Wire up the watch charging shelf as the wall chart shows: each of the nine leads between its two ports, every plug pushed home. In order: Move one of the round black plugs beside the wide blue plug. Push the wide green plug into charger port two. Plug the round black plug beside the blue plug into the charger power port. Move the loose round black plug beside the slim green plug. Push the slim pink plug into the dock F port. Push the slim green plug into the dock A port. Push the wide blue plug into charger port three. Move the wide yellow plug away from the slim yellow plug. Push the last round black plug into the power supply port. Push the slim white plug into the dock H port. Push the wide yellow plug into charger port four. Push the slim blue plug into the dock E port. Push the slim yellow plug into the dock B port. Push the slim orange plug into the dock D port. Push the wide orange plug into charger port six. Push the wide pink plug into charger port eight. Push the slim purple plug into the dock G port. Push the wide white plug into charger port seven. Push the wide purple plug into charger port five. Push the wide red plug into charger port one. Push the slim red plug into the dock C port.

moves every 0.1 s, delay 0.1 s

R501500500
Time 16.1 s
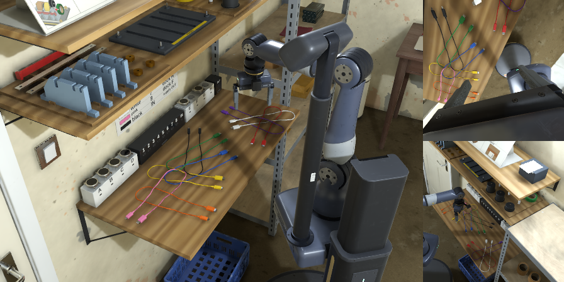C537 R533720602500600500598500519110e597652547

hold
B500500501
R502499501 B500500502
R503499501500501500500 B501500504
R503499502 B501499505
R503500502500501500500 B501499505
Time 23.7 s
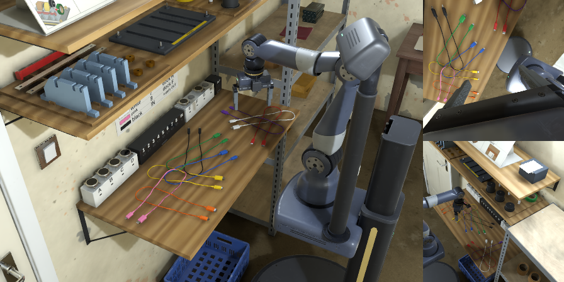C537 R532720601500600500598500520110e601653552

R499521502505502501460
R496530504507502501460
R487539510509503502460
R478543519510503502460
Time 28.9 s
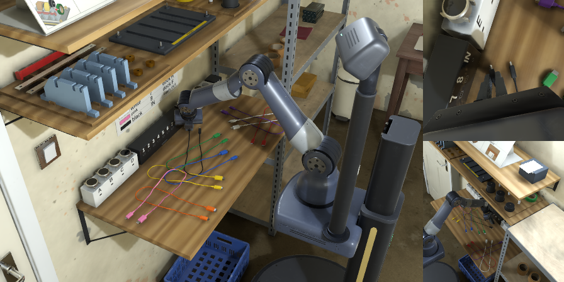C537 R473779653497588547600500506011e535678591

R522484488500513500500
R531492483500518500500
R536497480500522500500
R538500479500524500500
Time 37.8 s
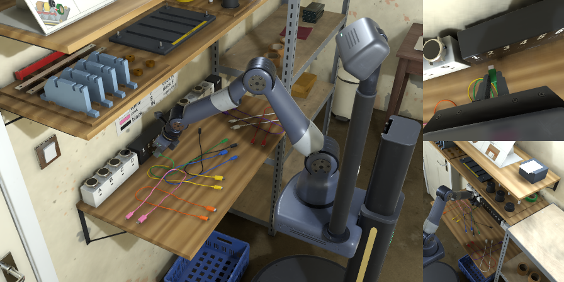C537 R444775604458587524550500587016e535672573

R497501508500499501500
R497501509
R497501508
R496500505
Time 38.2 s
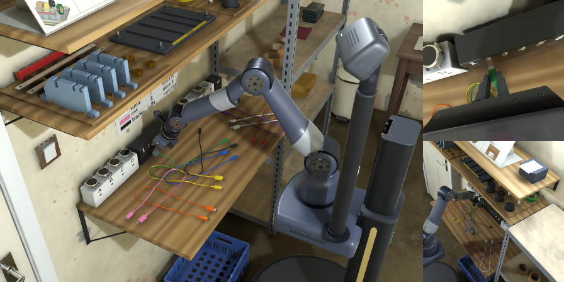C537 R442775607457587524549500587016e534674575

R495499504
R494499504
R494499504
R493499505
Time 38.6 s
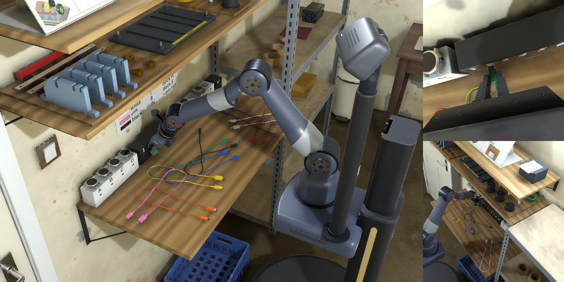C537 R440775609457587524549500587016e532675576

R491499506
R490499506
R492499505
hold
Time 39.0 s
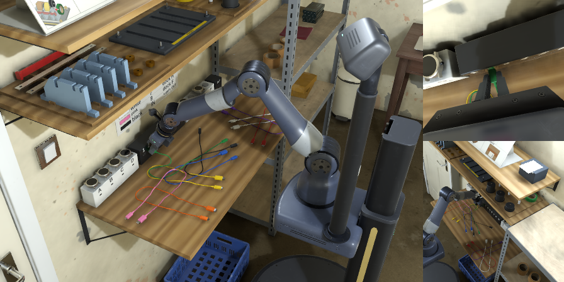C537 R438775610459588523549500587016e530677576

R498499502
R502500499
R503499499
R503499499
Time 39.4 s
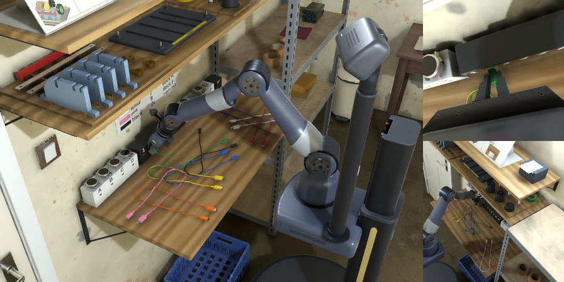C537 R438775610457587524549500587016e531676576

hold
hold
R503499499499499500510
R503499499499499500507
R502499500500500499500
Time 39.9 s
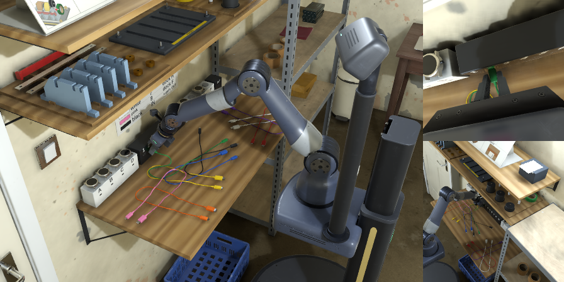C537 R439776610456587523548501588023e531676576

hold
R502496500
R503490499
R506483499500502501500
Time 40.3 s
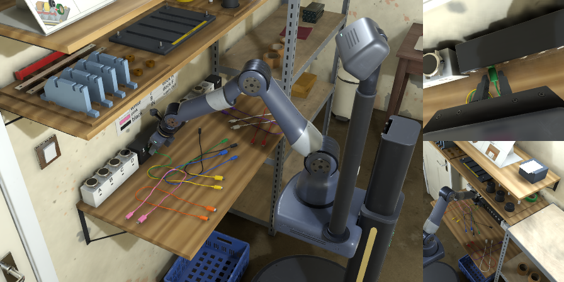C537 R439774609457587524548500587023e532676576

R512476499500504500500
R522477502500511500505
R533484506500522500500
R545493511500532500500
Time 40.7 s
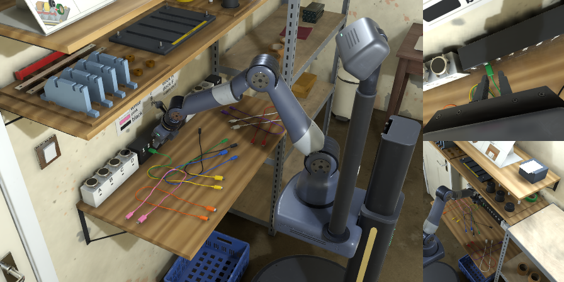C537 R446766610460587529559500581027e538670574

R555497515499541500500
R562499518499547500500
R566500519500549499500
R565500519500549499500
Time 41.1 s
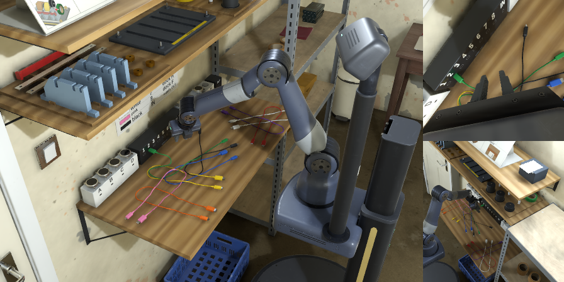C537 R469765616484588545595501532028e545665571

R566500519499549500500
R566500519499549500500
R565501519499549499500
R559504516499544499500
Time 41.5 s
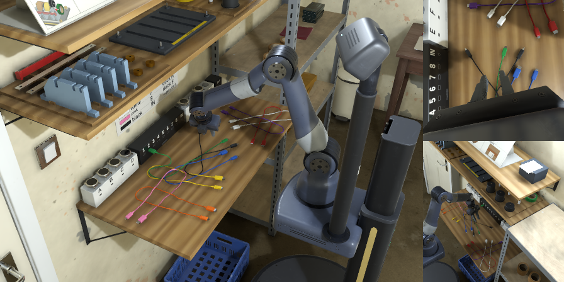C537 R497765624517588544592501461028e550663573

R550509514500537500500
R536517510500527500500
R522525506499517500500
R510525503500508500500
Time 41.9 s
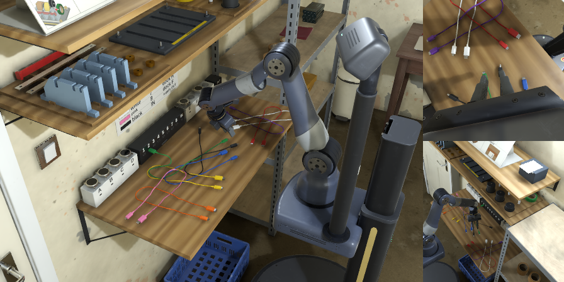C537 R516770629536589530563501422028e552663580

R504518501
R501510500
hold
hold
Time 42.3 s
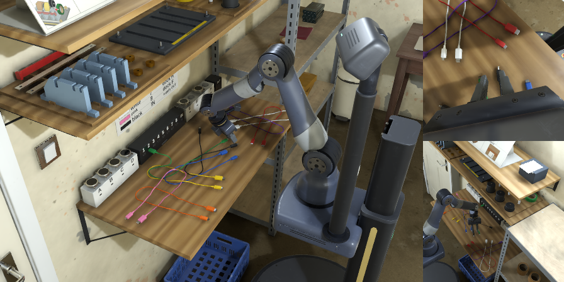C537 R517777629537588528559501420028e548666583

R501500500
hold
R502501498500502500500
R503504496499506499500
R503509495499509499500
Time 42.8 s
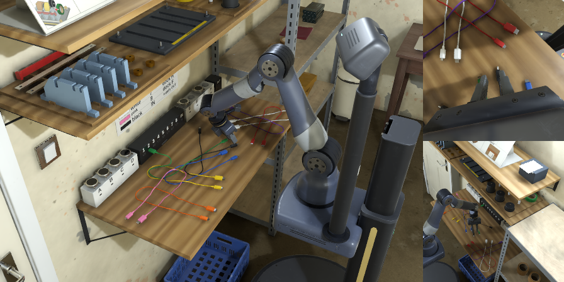C537 R517778629538588527558501418028e548666583

R504515495500510500500
R503515496500508500500
R502511498
R501506499
